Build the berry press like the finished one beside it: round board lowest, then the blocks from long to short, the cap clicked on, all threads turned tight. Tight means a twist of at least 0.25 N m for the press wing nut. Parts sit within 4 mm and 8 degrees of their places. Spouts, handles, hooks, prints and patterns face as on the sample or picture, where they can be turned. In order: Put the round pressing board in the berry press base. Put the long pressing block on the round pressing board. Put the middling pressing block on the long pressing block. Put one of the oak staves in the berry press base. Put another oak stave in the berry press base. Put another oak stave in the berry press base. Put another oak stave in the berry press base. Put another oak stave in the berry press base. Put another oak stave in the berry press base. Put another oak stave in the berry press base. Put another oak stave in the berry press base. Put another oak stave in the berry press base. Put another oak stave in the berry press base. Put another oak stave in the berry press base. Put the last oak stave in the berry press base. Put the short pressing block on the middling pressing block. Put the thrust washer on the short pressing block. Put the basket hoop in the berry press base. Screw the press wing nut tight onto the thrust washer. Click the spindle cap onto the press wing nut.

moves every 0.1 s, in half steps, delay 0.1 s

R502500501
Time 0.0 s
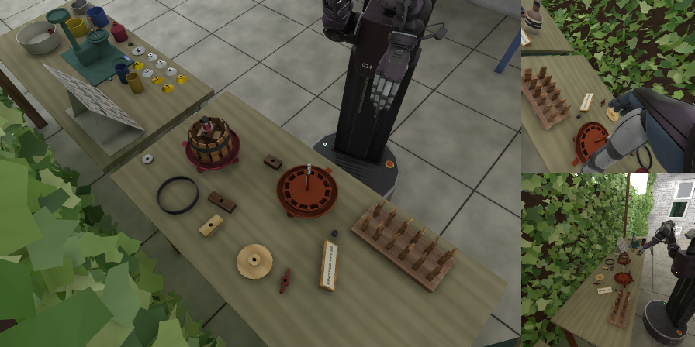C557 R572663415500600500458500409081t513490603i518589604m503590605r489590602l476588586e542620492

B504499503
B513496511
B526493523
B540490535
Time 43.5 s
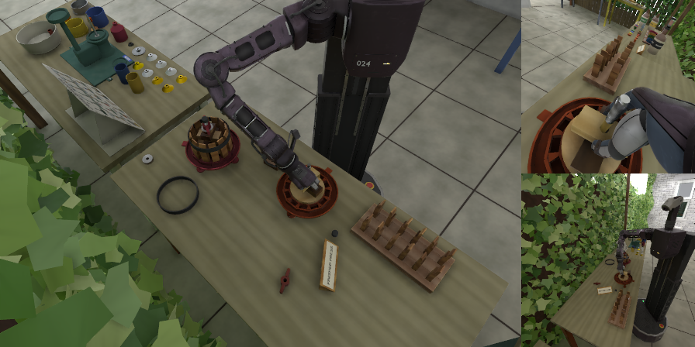C557 R522737398514593533571514431031t512516604i519560605m505560605r491536547l482535542e458651431

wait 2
R502500501t500509499i500495499m500495499
Rt499500500i500499500m500499500
R502502501t500498500i500502500m500502500
Rt500496500i500505500m500504500
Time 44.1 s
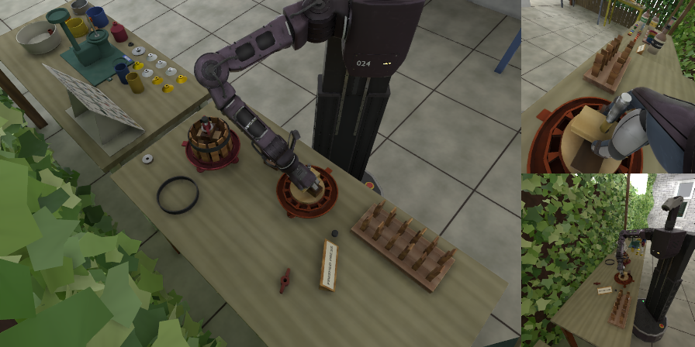C557 R522737398514593533571514431032t512515605i519560605m505561605r491536547l482535542e458652430

Rt500495500i500507500m500507500r500500501l500500501
R503496500m500508500r500497503l500499504
R503474500t500499500m500507500r500499504l500499503
R498450493r500498504l501499505
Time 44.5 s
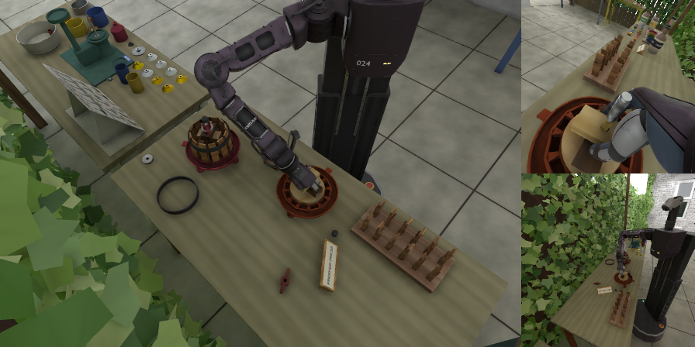C557 R522737398514593533571514431043t512510605i519566605m505566605r491536548l482534544e458652430

R479430471496498502500i501501500m500500501r500500505
R469424446492498504500m500498500l501499503
R495430428489498504500m500498500r500500503l500499502
R540444422488500506500l500500501
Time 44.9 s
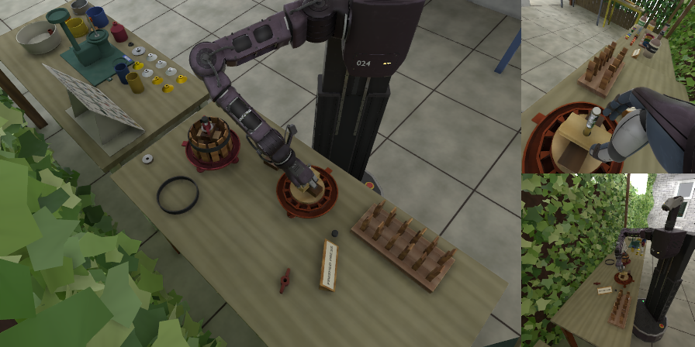C557 R518725392513594530572512431045t512511604i520568605m505569605r492534554l482533549e456646434

R585472436488500506500l500500501
R611494454485498506500e546502411
R624510470485498506500e558520408
R627518479485500506500
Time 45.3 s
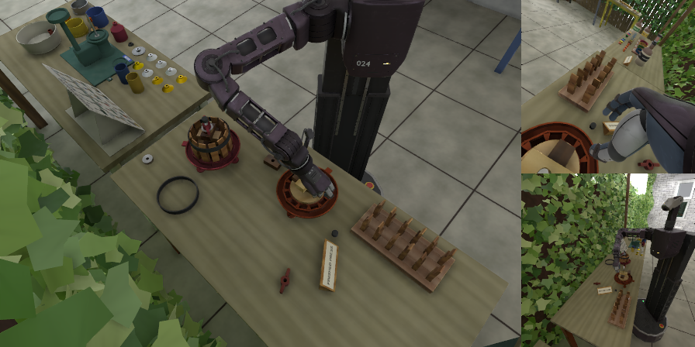C557 R531718379509597522572509431045t512511604i520568605m505568605r492534555l482533550e462645420

R628524485485500506500
R624528487484500505500
R624534490484500505500
R623538491484502505500
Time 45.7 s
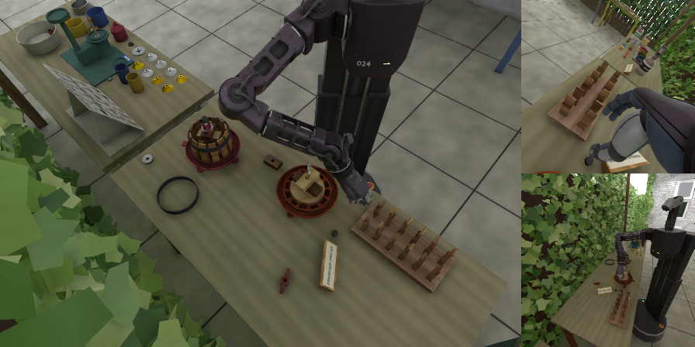C557 R557723375504599512572506431045t512511604i520568605m505568605r492534555l482533550e478655404

R619542491485500506500e605566460
R609548493486500505500e603556468
R579552496490500503500e579548486
R547550498
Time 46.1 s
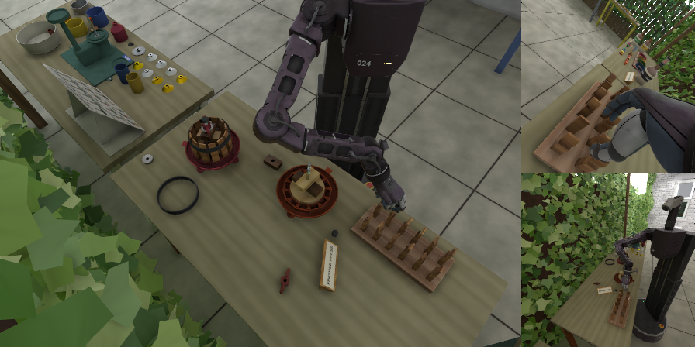C557 R580731372501600502572501431045t512511604i520568605m505568605r492534555l482533550e498668396

R518532499
R504512501499500502500
hold
hold
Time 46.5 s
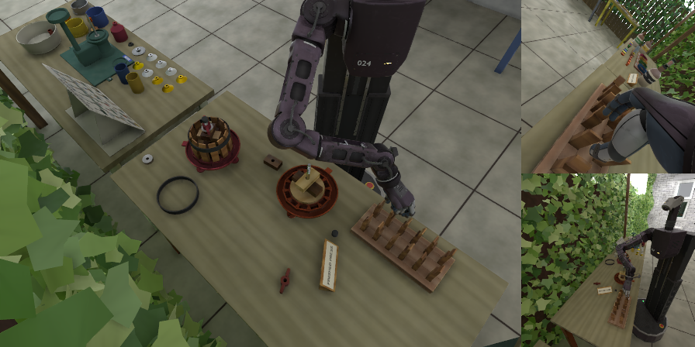C557 R586738372500600500572500430045t512511604i520568605m505568605r492534555l482533550e505674396

hold
R500508500t501505500i500495500m500495500
R500518500
R500522500t500505500i500495500m500495500
R500520500t500504500i500495500m500495500
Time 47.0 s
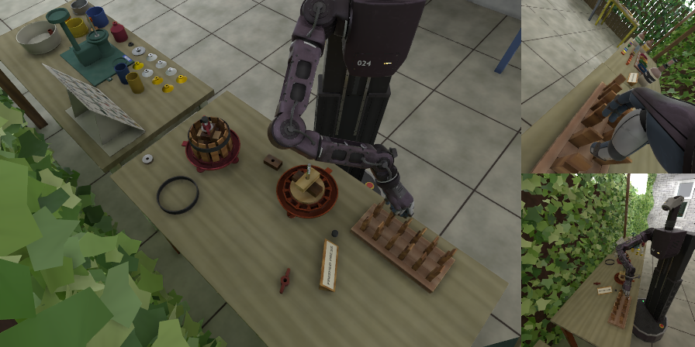C557 R586739372500600500572500431038t513514605i520564605m505565605r492534555l482533550e505674396

R502518501t500504500i500495500m500495500
R502518501t500504500i500495500m500495500
R502516501t500504500i500495500m500495500
R502514501t500504500i500495500m500495500
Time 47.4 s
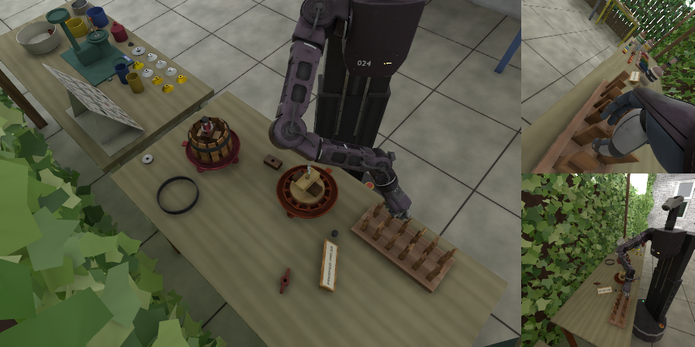C557 R586743372500600500572500431028t513519605i520559605m505559605r492534555l482533550e506677397

R502512501t500505500i500495500m500495500
R502512501t500505500i500495500m500495500
R502510501t500505500i500495500m500495500
R502508501t500505500i500495500m500495500
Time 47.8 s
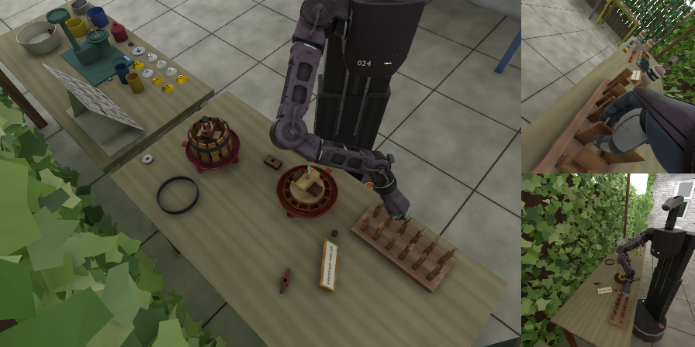C557 R586746372500600500572500430016t513524605i520553605m505553605r492534555l482533550e507678398

Rt500505500i500495500m500495500
Rt500505500i500495500m500495500
Rt500505500i500494500m500495500
Rt500504499i499498499m500499499
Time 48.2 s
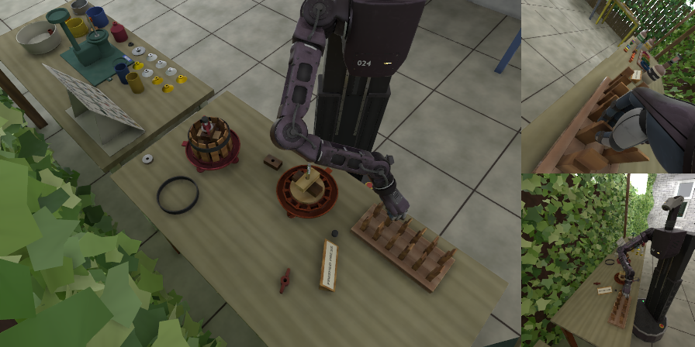C557 R586747372500600500572500431006t513528605i521547606m505547606r492534555l482533550e507679398

Rt501510497i498496498m500497498r500500499l500500499
Rt501516494i498495497m500495497r500500497l501500498
Rt502516494i498493497m500493497
R502490501t501516494i498491497m499492496l501500498
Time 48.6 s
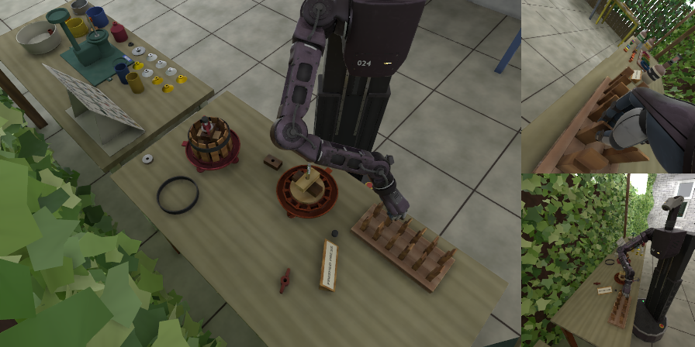C557 R586747372500600500572500430004t513530605i520547606m505547605r492534554l482533549e507679398

R503474502r500500498l501500498
R502452501r500500498
R502428501501500498500r500500498l500500498e485458481
R496408502e478442476
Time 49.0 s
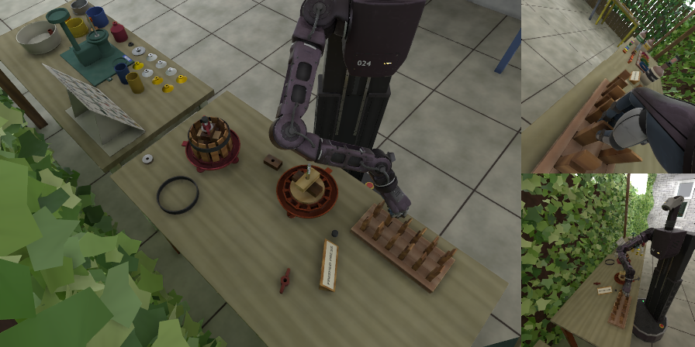C557 R586742372500600500572500430004t512530605i520547606m505547605r492534551l483533547e506677397

R487388500503500500500r500500498l500500498e471426475
R467386497506500502500
R438398492509500502500
R409434490512500501500r500501498l500501499
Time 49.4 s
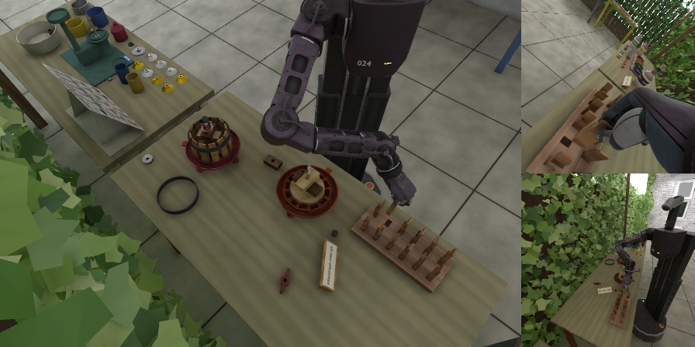C557 R583722371500600502572501430004t512530605i520547606m505547605r492534549l482533545e500663393

R386476493514500501500
R379514503516500502500
R382538515514502501500e421484560
R390548531514502501500
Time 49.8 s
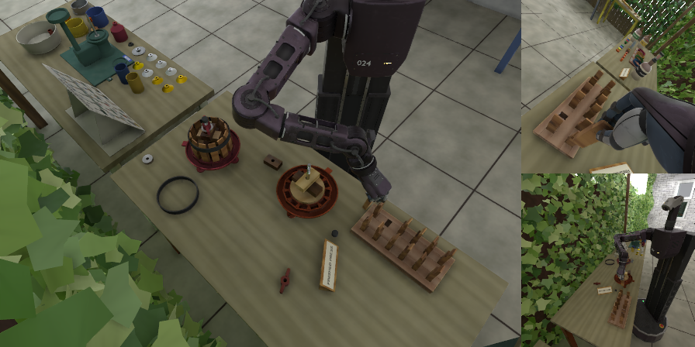C557 R561715370499599511572508431004t512530605i520547606m505547605r492534548l482534544e482653400

R402550545514502501500
R419544549512500501500
R444534543509500502500
R468524531
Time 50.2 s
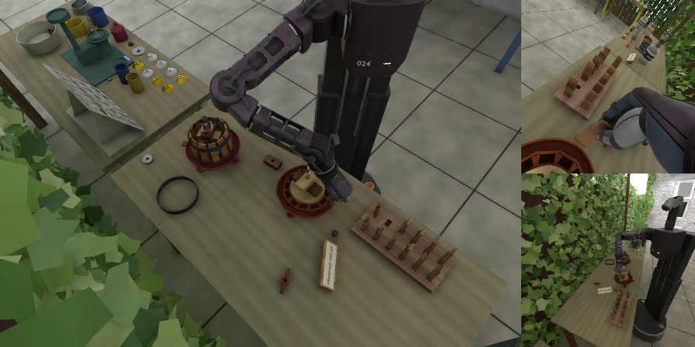C557 R540724378499598520571515431004t512530605i520547606m505547605r492535548l482534544e469652413

R489514514
R499508504
hold
hold
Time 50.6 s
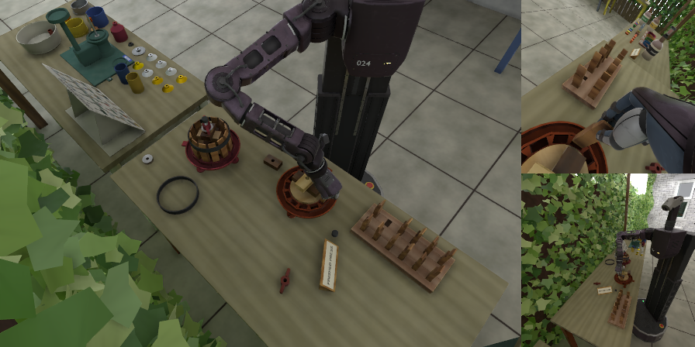C557 R536728382499598522571516431004t512530605i520547606m505547605r492535548l482534544e466653417

hold
R499500502
R498504503501500498500
R495508504501502496500
R496510502
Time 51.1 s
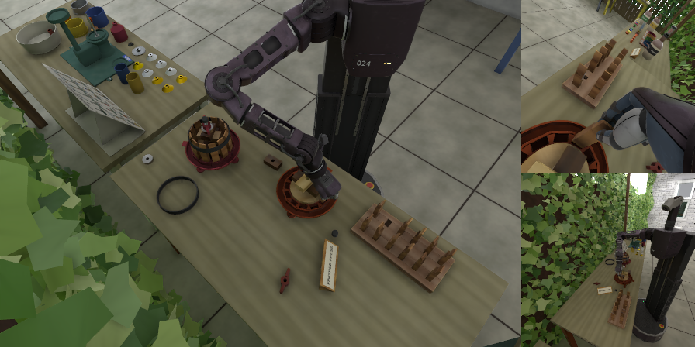C557 R535729382499597523571516431004t512530605i520547606m505547605r492535548l482534544e466653417

R499510502501500498500
R503510500
R504506495
R501504493
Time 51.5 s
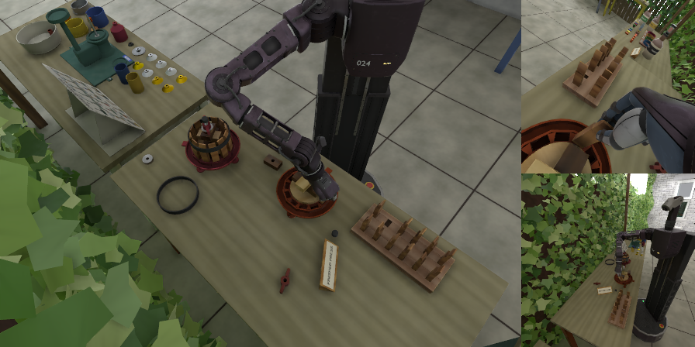C557 R535731382501597523571516431004t512530605i520547606m505547605r492535548l482534544e466654417

R501504493
R501504498496500499500
R501504506490500500500
R500504513488500499500
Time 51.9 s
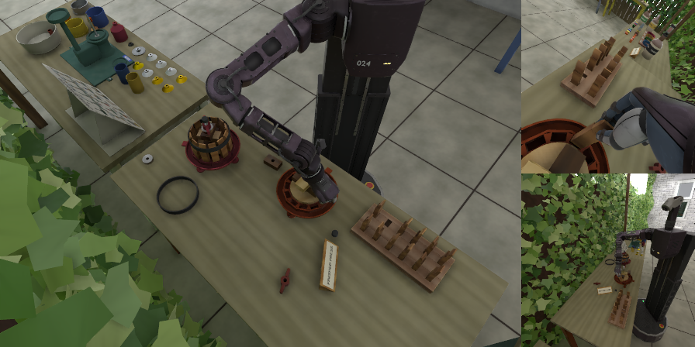C557 R535732381501598521571514431004t512531605i520546606m505547605r492535548l482534544e466655417

R501504516488498499500
R500504513488498499500
R500506513487500500500
R500506513488500499500
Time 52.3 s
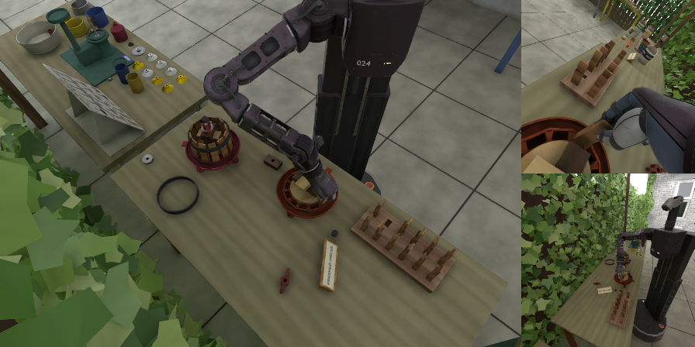C557 R534733383502599513572508431004t512530605i520546606m505547605r492535548l482534544e464657421

R502506514488500499500
R503506512488500499500
R501508511490500500500
R501506511490498500500
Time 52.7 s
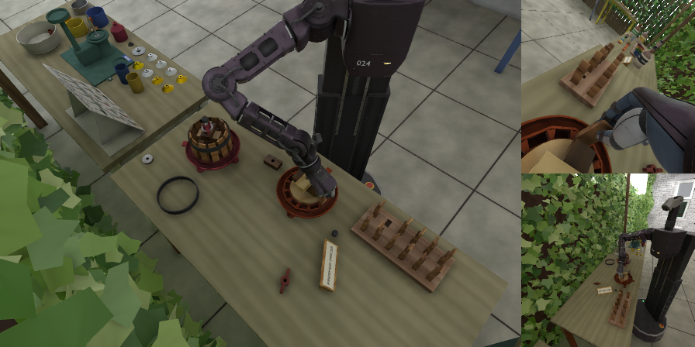C557 R534734385503600505571501430004t512530605i520546606m505547605r492535548l482534544e463660426

hold
R502500504497500500500
hold
hold
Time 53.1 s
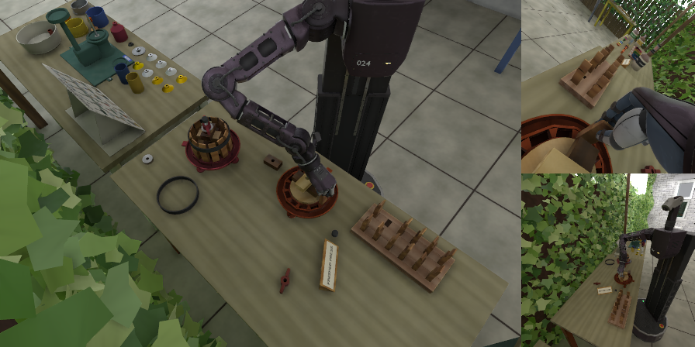C557 R534735387503600501572499431004t512530605i520547606m505547605r492535548l482534544e462661428

hold
Rt501508497i499495498m500495498r500501500
R502502501t500501500i500499500m500499500r500500499
Rt500498500i500502500m500502500r500499500
R503500500t500497500i500504500m500504500r500499500
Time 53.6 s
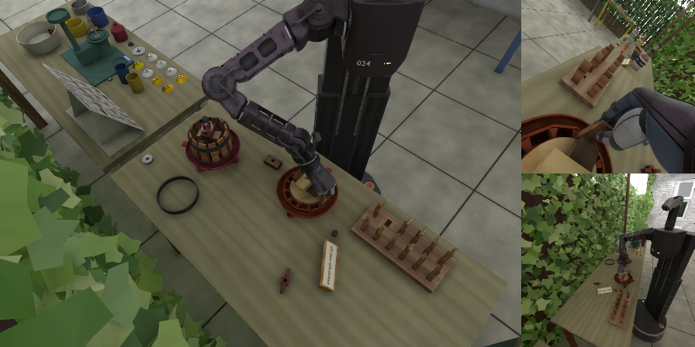C557 R534735387503600501572499431005t512529605i520547606m505547606r492535547l482534544e462662428

R503490500t500495500i500508500m500507500r500500502l500500501
R503478500i500507500r500501504
R506456499t500498500i500504500r500500504l500499504e491472498
R513438493l500499503e495468491
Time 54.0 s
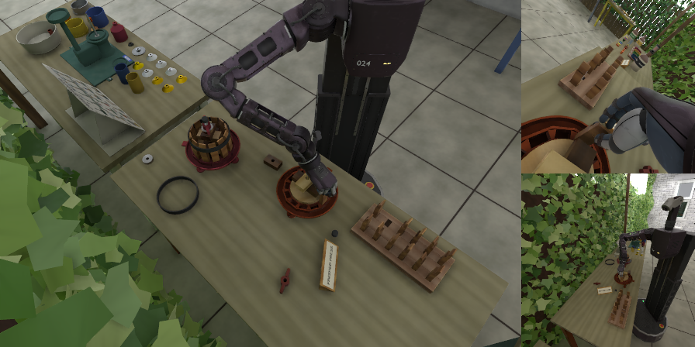C557 R534732386503600502572499430017t512524605i520554606m505553605r492534550l482534545e462661428

R543432467e513478460
R573438445499500502500r500500502l500500501e538488425
R596448428l501500501
R601458421l501500501
